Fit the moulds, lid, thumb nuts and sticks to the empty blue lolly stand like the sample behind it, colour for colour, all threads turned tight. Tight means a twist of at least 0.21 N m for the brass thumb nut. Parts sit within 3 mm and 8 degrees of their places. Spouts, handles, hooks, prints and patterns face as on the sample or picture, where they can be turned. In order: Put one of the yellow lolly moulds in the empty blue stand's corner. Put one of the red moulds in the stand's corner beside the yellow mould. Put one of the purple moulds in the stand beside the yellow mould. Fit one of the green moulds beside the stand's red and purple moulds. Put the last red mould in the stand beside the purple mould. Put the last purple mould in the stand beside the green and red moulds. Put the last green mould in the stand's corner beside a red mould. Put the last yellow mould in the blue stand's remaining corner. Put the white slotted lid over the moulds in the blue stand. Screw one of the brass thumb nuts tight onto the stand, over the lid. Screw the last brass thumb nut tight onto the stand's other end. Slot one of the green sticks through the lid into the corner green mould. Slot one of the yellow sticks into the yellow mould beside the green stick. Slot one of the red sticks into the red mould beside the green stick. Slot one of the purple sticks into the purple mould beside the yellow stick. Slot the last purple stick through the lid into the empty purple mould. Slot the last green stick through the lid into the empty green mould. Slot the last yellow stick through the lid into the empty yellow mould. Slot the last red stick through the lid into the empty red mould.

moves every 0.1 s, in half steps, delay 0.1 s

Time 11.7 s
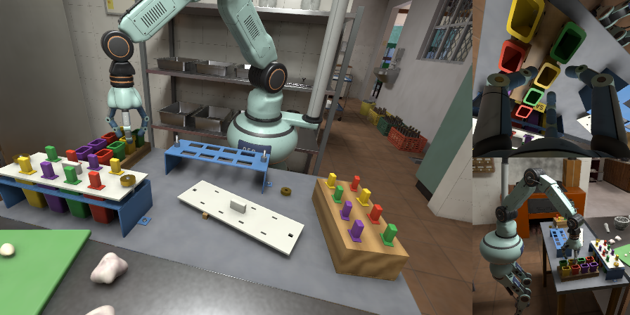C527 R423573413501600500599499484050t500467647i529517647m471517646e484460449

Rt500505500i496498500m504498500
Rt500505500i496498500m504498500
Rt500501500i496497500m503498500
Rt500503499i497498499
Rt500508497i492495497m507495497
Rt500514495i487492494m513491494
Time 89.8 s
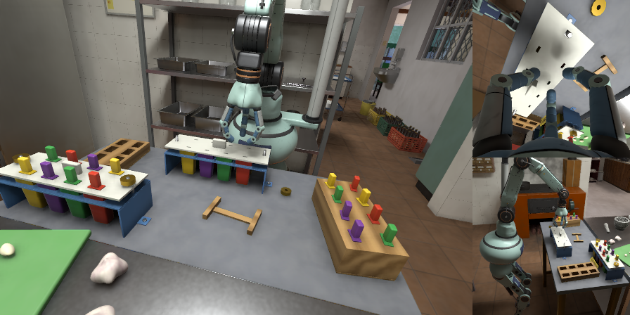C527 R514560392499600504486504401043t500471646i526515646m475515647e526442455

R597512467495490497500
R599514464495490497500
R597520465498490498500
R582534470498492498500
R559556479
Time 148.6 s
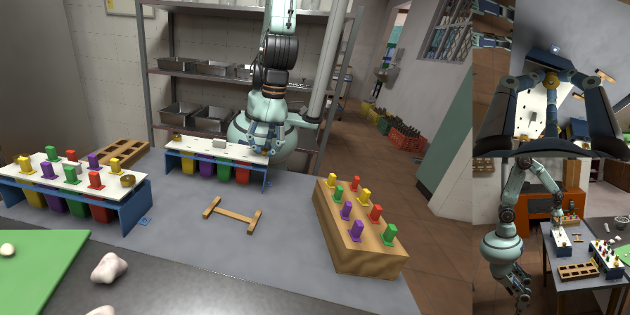C527 R526567394500600501444501417023t500481646i517510646m484511645e529442454

R500500500500610500500
R500500500500612500500
R500500500500614500500
R502500500500614500500
R502500500500612500500
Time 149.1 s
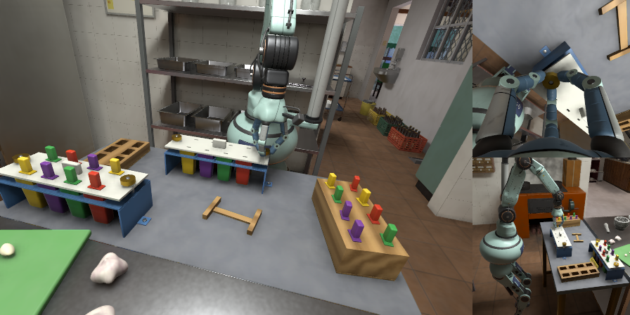C527 R526567394501600501400501496023t500481646i516510646m484511645e529442454

R500498500500610500500i485489491m513488492
R500498500500612500500
R502500500500610500500t500510496i488492494m510491495
R502500500500598500500t500504498i496497498m503497498
R502500500500582500500t500499500i501501500m499501500
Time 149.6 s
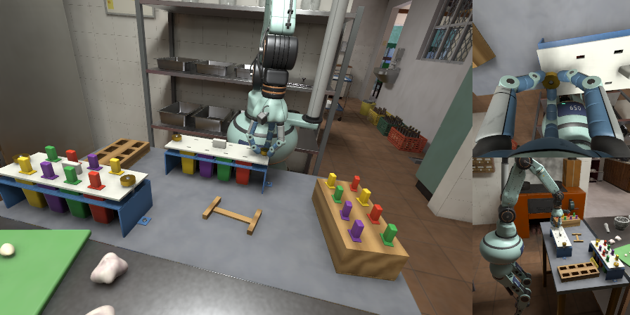C527 R526567394501600501445500584023t500481646i517510646m484511645e529442454

R502500500500548500500t500497500i502502500m497501500
R500500500500518500500t500495500i503503500m495502500
Rt500493500i505503500m493502501
Rm495502501
R500500500500494500500t500497500i503501500m498501501
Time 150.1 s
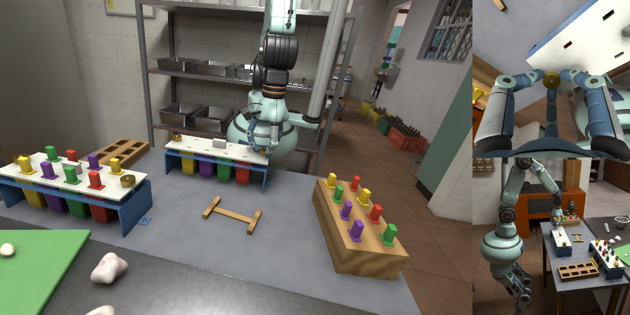C527 R526567394501600500482500598036t500474647i522514646m478514646e529442454

R500500500500466500500
R500500500500434500500
R500500500500410500500
R500500500500396500500
R500500500500390500500m499500500
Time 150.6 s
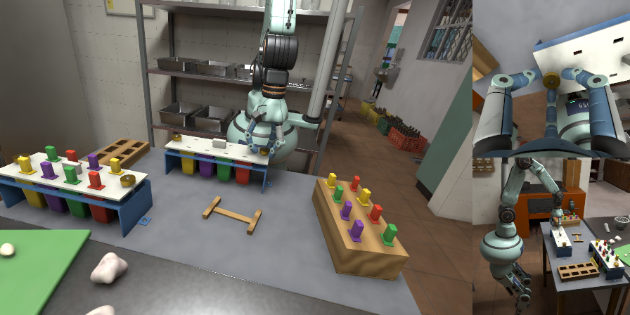C527 R526567394501600501442500582039t500472647i524514646m477514647e529442454

R500500500500388500500
R500500500498388500500
R500500500498388500500
R500500500500386500500
R500500500500388500500
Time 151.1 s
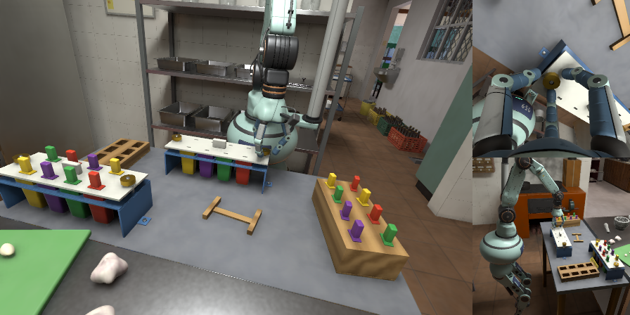C527 R526567394500600500402501481039t500472647i524514646m476514647e529442454

R500500500500390500500
R500500500500388500500
R500500500500388500500
R500500500500390500500
R500500500500390500500
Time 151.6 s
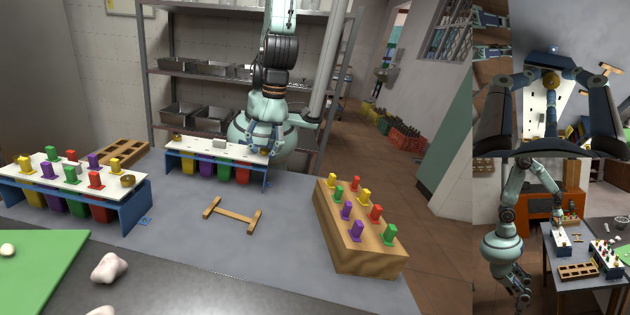C527 R526567394501600501467501406039t500472647i524514646m476514647e529442454

R500500500500388500500
R500500500500386500500
R500500500500388500500
R500500500498388500500
R500500500498388500500
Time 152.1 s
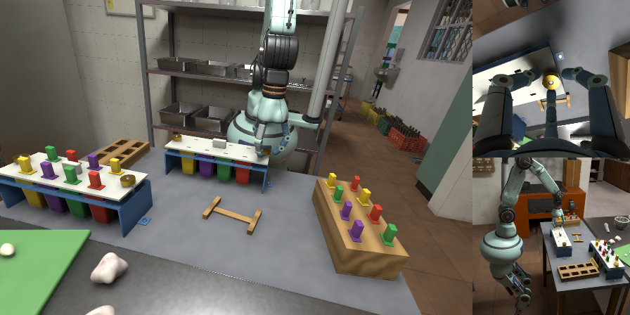C527 R526567394501600501556500417039t500472647i524514646m476514647e529442454

R500500500500386500500
R500500500500388500500
R500500500500388500500
R500500500500390500500
R500500500500386500500
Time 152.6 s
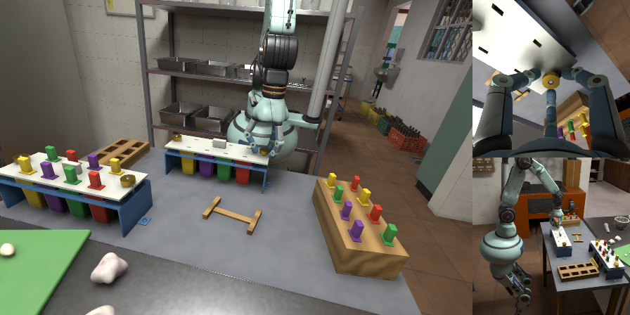C527 R526567394501600501599499517039t500472647i524514646m476514647e529442454

R500500500498390500500t500505500i496497500m505497500
R500500500498402500500
R500500500500418500500t500505500
R500500500500452500500t500505500i496498500m505497500
R500500500500490500500t500504500i496498500
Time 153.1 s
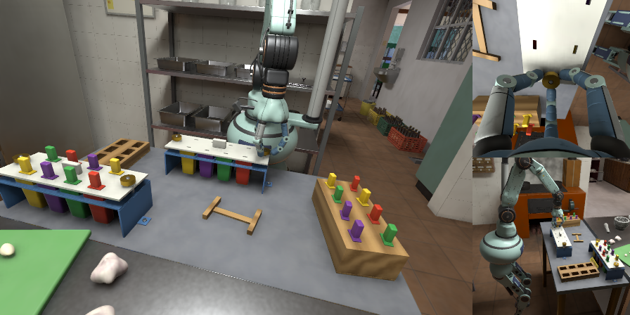C527 R526567394501600501550499587029t500478647i520512646m480512647e529442454

R500500500500530500500t500501500i499500500m501499500
R500500500500566500500t500505497i494496497m507496496
R500500500500590500500t500511495i487493493m513491492
R500500500500606500500t500513494i486492492m515490491
R500498500502610500500t500513494i485492492m515490491
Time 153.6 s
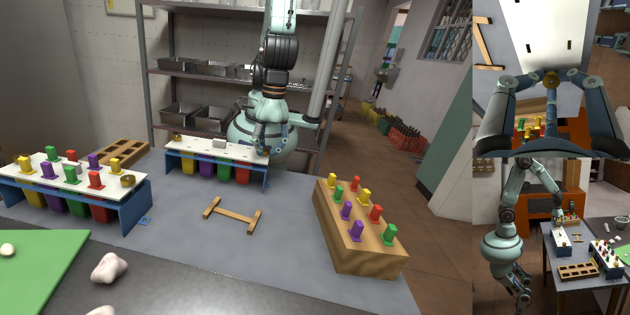C527 R526567394501600500580499560024t500480646i518510646m483510646e529442454

R500498502502612500500
R500498502500614500500
R500498502500612500500
R500498502502612500500
R500498502502612500500
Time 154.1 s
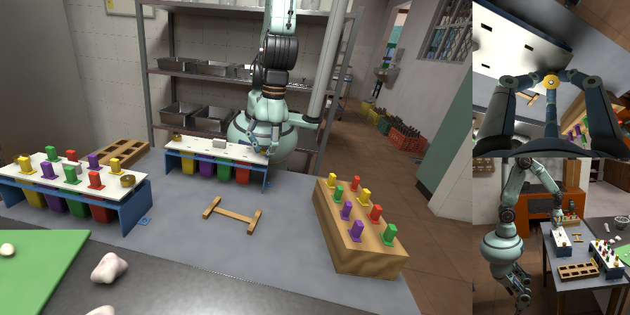C527 R526568393501600501588500452023t500480646i517510645m483510646e529442454

R500498502500610500500
R502498502500610500500
R502498502500612500500
R502498502500612500500
R502498502500612498500
